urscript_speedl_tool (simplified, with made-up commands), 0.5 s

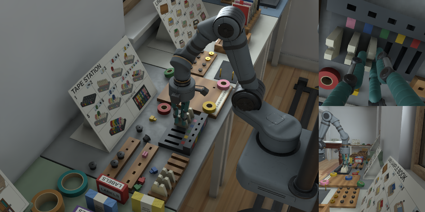R 78 1172 1217, 1 100 0, 59 0 -81, 19. Base. Camera 1232, -1 67 74, 100 1 0

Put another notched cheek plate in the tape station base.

speedl(in_tool([0.001, 0.001, 0.009, 0.00, 0.00, 0.00]), a=5)
rq_move(232)
set_base([0.000, 0.000, 0.000])
